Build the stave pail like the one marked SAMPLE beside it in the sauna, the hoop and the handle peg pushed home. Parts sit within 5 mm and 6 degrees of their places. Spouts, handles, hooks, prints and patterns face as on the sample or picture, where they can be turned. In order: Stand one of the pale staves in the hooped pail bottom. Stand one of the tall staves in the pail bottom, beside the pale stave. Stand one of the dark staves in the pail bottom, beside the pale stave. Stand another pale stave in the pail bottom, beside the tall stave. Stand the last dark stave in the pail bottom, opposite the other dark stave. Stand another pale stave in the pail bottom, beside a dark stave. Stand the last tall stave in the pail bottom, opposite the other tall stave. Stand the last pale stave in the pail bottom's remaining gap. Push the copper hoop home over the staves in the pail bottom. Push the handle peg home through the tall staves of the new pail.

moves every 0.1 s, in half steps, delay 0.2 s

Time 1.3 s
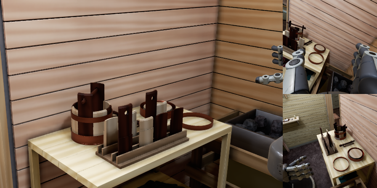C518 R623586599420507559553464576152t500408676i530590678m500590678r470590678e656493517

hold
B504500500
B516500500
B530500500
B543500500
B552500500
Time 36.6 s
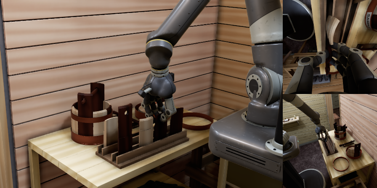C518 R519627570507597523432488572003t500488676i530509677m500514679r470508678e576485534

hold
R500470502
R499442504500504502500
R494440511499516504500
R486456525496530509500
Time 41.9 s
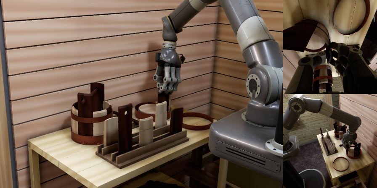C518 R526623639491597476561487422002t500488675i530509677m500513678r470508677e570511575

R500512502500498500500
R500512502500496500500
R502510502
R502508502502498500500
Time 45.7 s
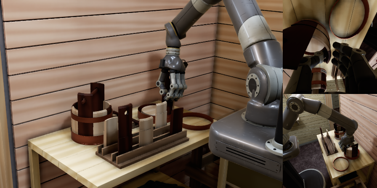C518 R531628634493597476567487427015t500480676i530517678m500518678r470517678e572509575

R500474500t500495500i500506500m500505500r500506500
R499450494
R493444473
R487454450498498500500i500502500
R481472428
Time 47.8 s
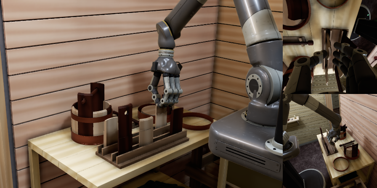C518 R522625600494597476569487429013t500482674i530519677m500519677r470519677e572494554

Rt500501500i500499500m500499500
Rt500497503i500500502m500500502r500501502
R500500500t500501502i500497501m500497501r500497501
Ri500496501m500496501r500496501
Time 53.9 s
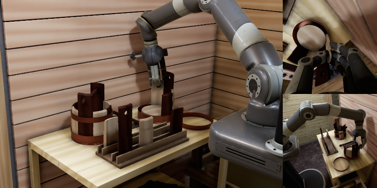C518 R520623665521597511510486599002t500488675i530508677m500513679r470508677e564524584

R502510500500502500500
R502510500
R502510500500504500500
R502510500
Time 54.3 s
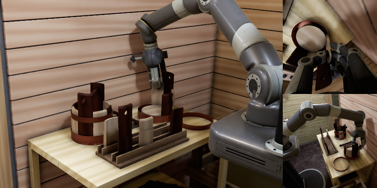C518 R521625665521597511511486598002t500488675i530508677m500513679r470508677e564525584

R502510500500502500500
R502510500500502500500
R500510500
hold
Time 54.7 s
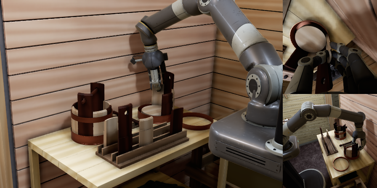C518 R521627665521597511513486598002t500488675i530508677m500513679r470508677e563526584

R500502500
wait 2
Rt500519491i500491497m500485494r500492497
Rt500506498i500497499m500495499r500498499
Rt500499500i500501500m500501500r500501500
Rt500498500i500502500m500502500r500502500
Rt500497499i500503499m500503499r500503499
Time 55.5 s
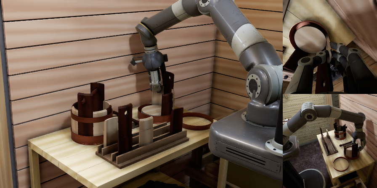C518 R521629665521597511514486598003t500487676i530508678m500514679r470509678e563526585

Rt500496499i500505499m500504499r500505499
Rt500495500i500507500r500506500
Rm500501500r500505501
hold
hold
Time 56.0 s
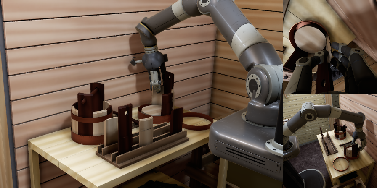C518 R521629665521597511514486598011t500483675i530512677m500517678r470513677e563526585

R500472500t500494501i500506501m500505500r500506501
R500442500t500494500r500506500
R500422498i500505500
R501416494e509470482
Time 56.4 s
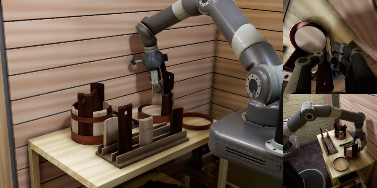C518 R521626665521597511513486598016t500480676i530518678m500518678r470518678e563525584

R504414477498494500500t500499500e518456474
R508420456498488500500e525440459
R513446426498480500500e534426443
R517474403498472498500e543422433
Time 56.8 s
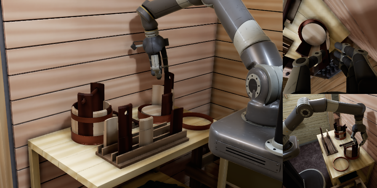C518 R521608663521597511512486598025t500475676i530523678m500523678r470522678e566517579

R519492395498470498500
R519498395498470500500
R517500393498470500500
R517500393498470500500
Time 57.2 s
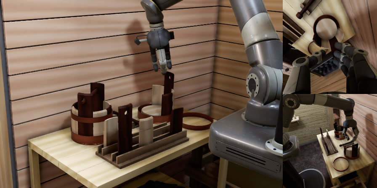C518 R525601644518597515492486599025t500475676i530523678m500523678r470523678e575500565

R517504395498470498500
R519510395498470498500
R518522397498470498500
R516530399498470498500
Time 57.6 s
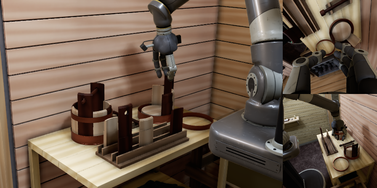C518 R529601620514597519469486594025t500475676i530523678m500523678r470523678e581488546

R517540403500472498500
R518548409500476498500
R514546422500478498500
R509538439498482500500
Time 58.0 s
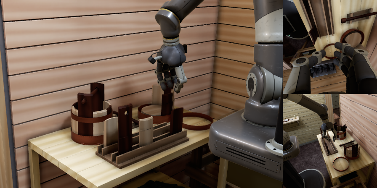C518 R533608597511597522448487584025t500475676i530523678m500523678r470523678e584482529

R506520464498490500500
R502506489
hold
hold
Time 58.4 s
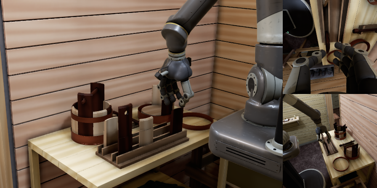C518 R535616584508597524437487577025t500475676i530523678m500523678r470523678e585481522

hold
hold
R500520502t500501500m500499500
R498542502t500508498i500497499m500495499r500497499
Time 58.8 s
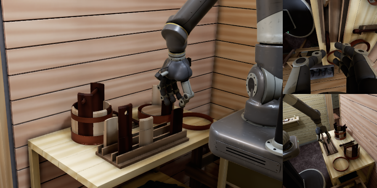C518 R535616584508597523437487577025t500475676i530523678m500523678r470523678e584481522

R498550502t500503500i500497500m500496500r500497500
R500544500t500506498i500497499m500496499r500497499e493514550
R500526498500500500500t500515494i500491498m500491497r500492498e498508533
R500508500t500501500i500500501m500499500r500500501e497502509
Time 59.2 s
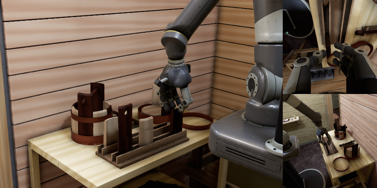C518 R535623584509597523437488577018t500479675i530521677m500520678r470521677e582482530

Rt500507498i500496499m500495499r500496499
Rt500513495i500493498m500492497r500493498
Rt500522489i500487495m500486495r500487495
hold
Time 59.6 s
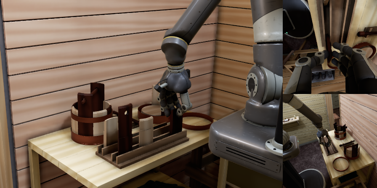C518 R535627584509597523437488577008t500485673i530517677m500516677r470517677e582484534

Rt500518491i500492497m500483494r500491497
hold
Ri500492497
Rt500519491m500483494
R500496500
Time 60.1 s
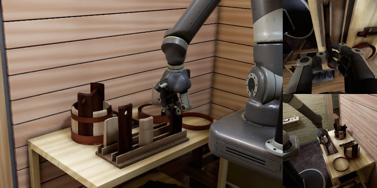C518 R535627584509597523437487577002t500490672i530511675m500515677r470510675e582484534

R500472502
R497446505i500491497m500481493r500491497
R481444516500498500500
R460456536
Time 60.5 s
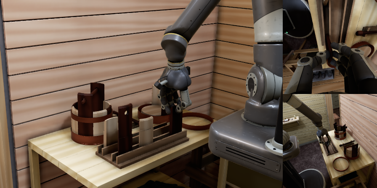C518 R535622585508597523437487577002t500490672i530511675m500515678r470511676e583483531

R448476562500496500500
R448490581500494500500
R453496588500494500500
R458498593502496502500e488532577
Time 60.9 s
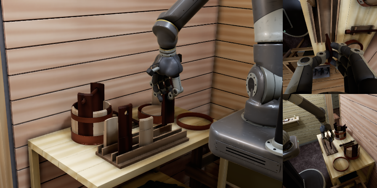C518 R526614595508597523435487575002t500490673i530510676m500515678r470510676e583483532

R460498595502496502500
R465498596502494502500
R464498594502494502500
R462496594502494502500
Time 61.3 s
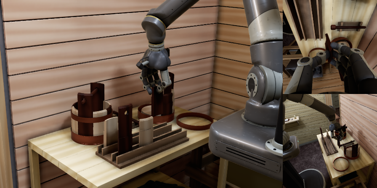C518 R516614615507597523433487573002t500490673i530510676m500515678r470510676e579490550

R465496596502494502500
R467496596502494502500
R471496597504494501500
R479498595e485550552
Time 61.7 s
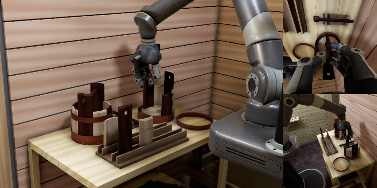C518 R508613637505597524429487570002t500490673i530510676m500515678r470510676e574500564

R497508584
R515518569502502502500
R520528533503506504500
R519532503502508502500
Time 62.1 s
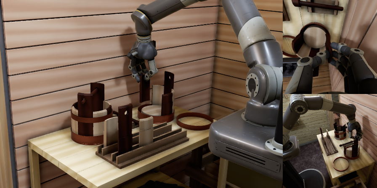C518 R505613655505597525428486568002t500490673i530510676m500515678r470510676e570511576

R511520492
hold
Rm500481491r500490495
R502500500
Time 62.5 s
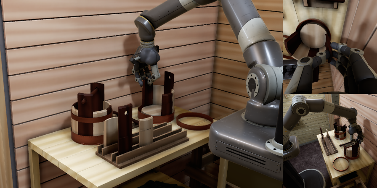C518 R509619658505597526431485571002t500490673i530510676m500515678r470510676e571514578

hold
hold
hold
R498500502500502502500
R497502507503506504500
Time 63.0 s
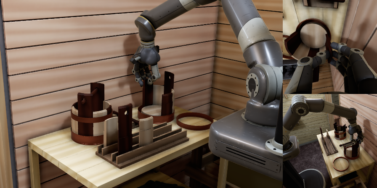C518 R509619659505597526431485571002t500490673i530510676m500515678r470510676e571513578

R497504509503506504500
R495506507502504502500
R495508505
R497508505500502500500
